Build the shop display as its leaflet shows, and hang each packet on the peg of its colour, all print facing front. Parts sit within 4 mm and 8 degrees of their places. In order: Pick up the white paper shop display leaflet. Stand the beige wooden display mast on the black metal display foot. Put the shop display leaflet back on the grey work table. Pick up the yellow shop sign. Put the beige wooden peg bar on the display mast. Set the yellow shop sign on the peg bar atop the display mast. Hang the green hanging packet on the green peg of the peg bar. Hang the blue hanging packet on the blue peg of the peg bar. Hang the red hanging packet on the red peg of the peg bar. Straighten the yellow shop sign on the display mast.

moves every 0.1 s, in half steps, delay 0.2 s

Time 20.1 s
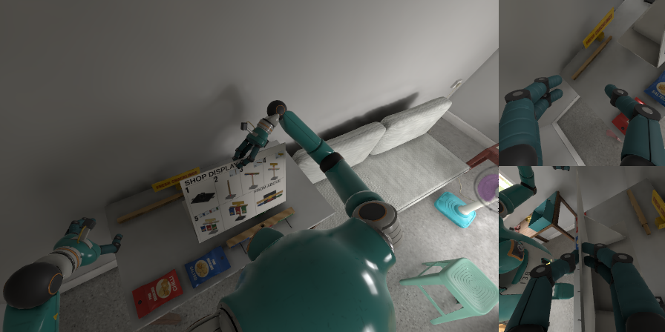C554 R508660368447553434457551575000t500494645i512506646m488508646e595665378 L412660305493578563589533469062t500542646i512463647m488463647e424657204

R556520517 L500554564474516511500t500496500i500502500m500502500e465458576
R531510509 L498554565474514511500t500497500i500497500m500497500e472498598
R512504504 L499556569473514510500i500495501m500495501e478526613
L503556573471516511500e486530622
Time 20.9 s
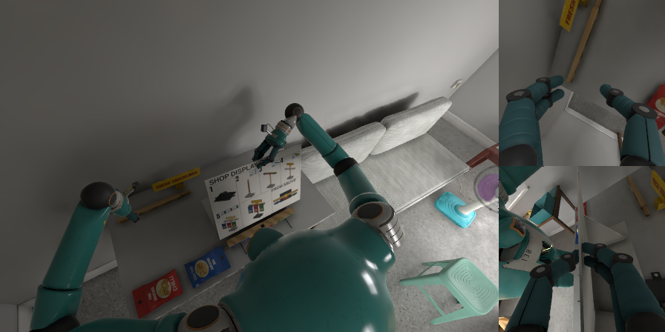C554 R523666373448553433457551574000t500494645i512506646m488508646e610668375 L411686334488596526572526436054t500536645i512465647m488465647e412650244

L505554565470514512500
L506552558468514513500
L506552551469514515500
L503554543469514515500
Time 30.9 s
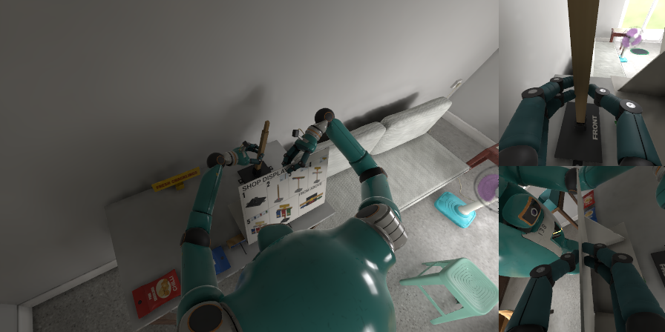C554 R552666369448553433457551574000t500494645i512506646m488508646e634668365 L528693408578536552555503416014t500515644i512485646m488485646e472683304

L500518498
L500522500
L500526500
L500526500
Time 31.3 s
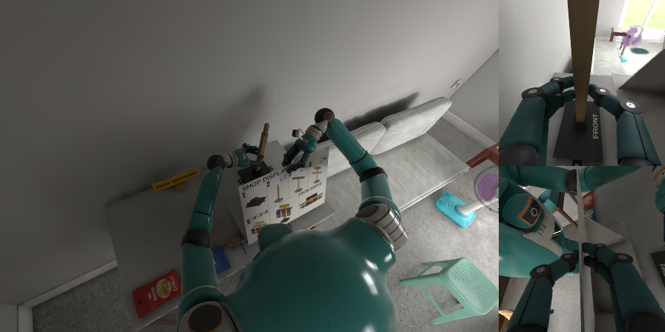C554 R552666369448553433457551574000t500494645i512506646m488508646e634668365 L528696408578536552555503416014t500515644i512485646m488485646e473684304

L500524500
L500520500
L500518500
L500514500
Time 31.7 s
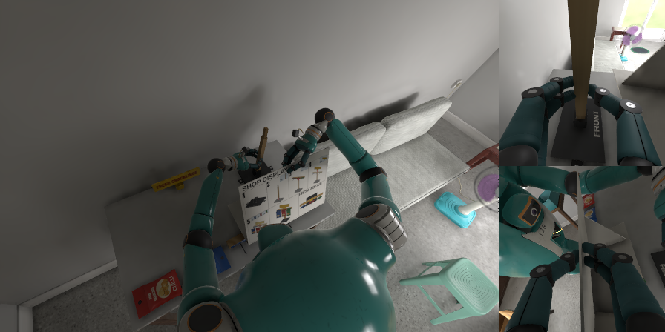C554 R552666369448553433457551574000t500494645i512506646m488508646e634668365 L528701408578535552555503416014t500515644i512485646m488485646e474685303

L500510500
L498506500
Li500525487m500522490
hold
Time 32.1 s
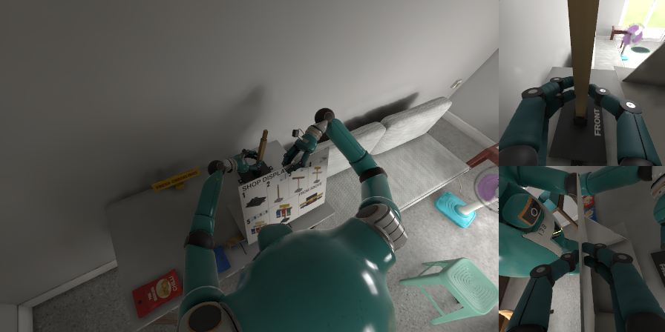C554 R552666369448553433457551574000t500494645i512506646m488508646e634668365 L528705408578535552555503416014t500515644i512485646m488485646e475685303

hold
Lt500487495i500513495m500512496
Lt500499500i500500501m500501500
Lt500501500i500499500m500499500
Lt500502500i500498500m500497500
Lt500503499i500497499m500497499
Lt500507500i500493500m500492500
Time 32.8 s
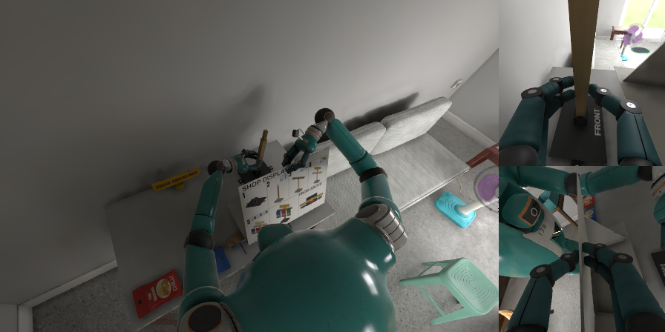C554 R552666369448553433457551574000t500494645i512506646m488508646e634668365 L528705408578535552555503416017t500517645i512483646m488483647e475685303

Lt500508500i500492500
Lt500506501i500495501
hold
Li500499500
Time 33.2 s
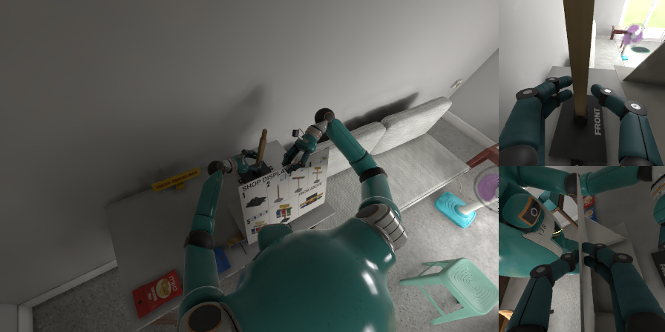C554 R552666369448553433457551574000t500494645i512506646m488508646e634668365 L528705408578536552555503416027t500522645i512478646m488478646e475685303

L497498495
L487496490498502502500
L474492482
L461482474500500500500
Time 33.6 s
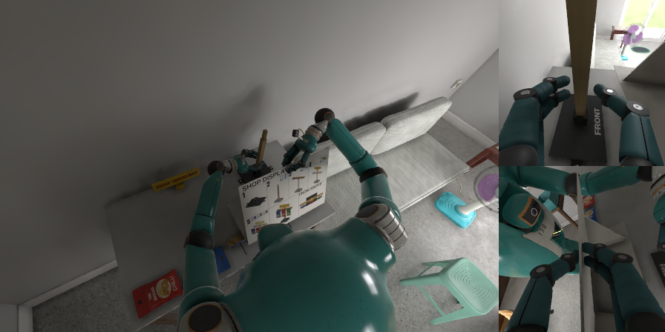C554 R552666369448553433457551574000t500494645i512506646m488508646e634668365 L528705408578535552555503416035t500526645i512475646m488475646e475686303

L456480467495494495500t500503500i500497500m500497500e471522465
L460480470487486490500e475524464
L466480473480480487500t500503500m500497500
L469482475476476484500
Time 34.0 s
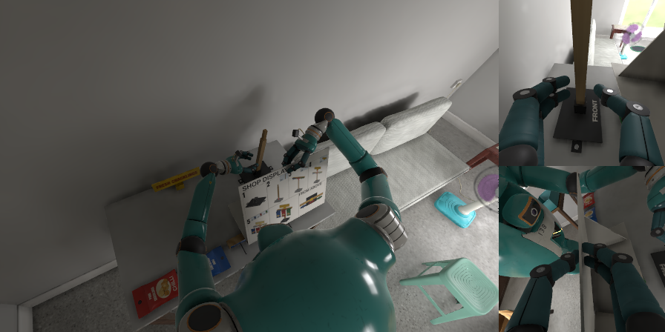C554 R552666369448553433457551574000t500494645i512506646m488508646e634668365 L520702402577537552556501417036t500527645i512474646m488474646e469689298

L471480478476476484500
L473480478476476484500
L473480478476474484500
L475482480476474484500
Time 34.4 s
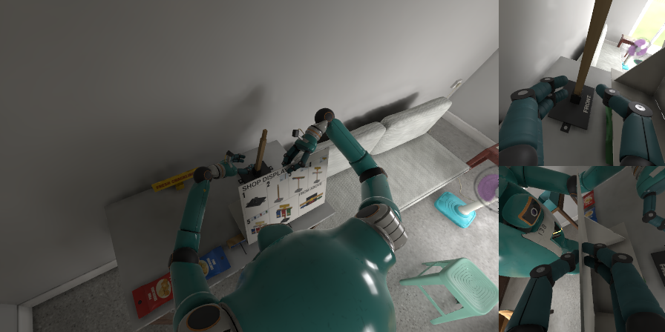C554 R552666369448553433457551574000t500494645i512506646m488508646e634668365 L513698397571538559568481429041t500530645i512472646m488471647e463693291

L475482480478474485500e497514479
L477484480478474485500e501514482
L479486481476476484500e500510486
L477486480476476484500
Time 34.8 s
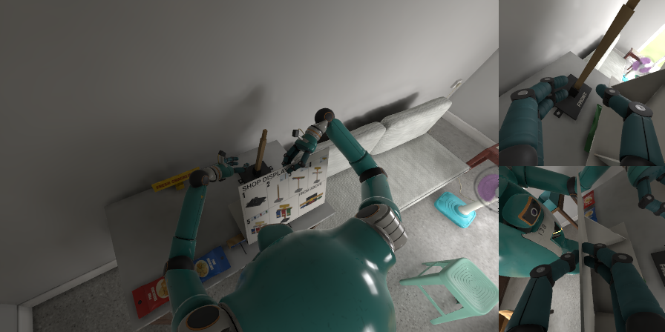C554 R552666369448553433457551574000t500494645i512506646m488508646e634668365 L507694393564542565577462449042t500530645i512472646m488471647e461695285

L477488480476474484500
L477490480476474484500
L477492480476474486500
L476494482476474486500
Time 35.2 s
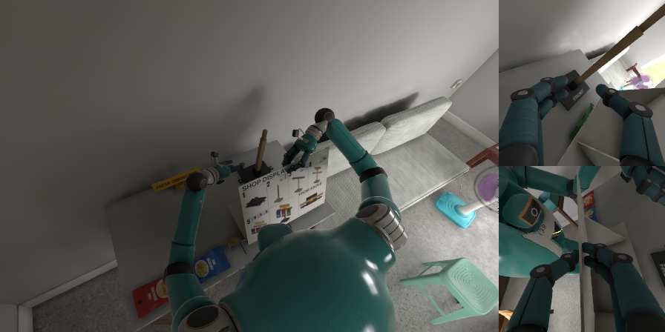C554 R552666369448553433457551574000t500494645i512506646m488508646e634668365 L501691388556547568580446473042t500530645i512472646m488471647e461697282

L476494482476474484500
L477496480476474484500
L479498481478474487500
L476500482478474487500e510504501
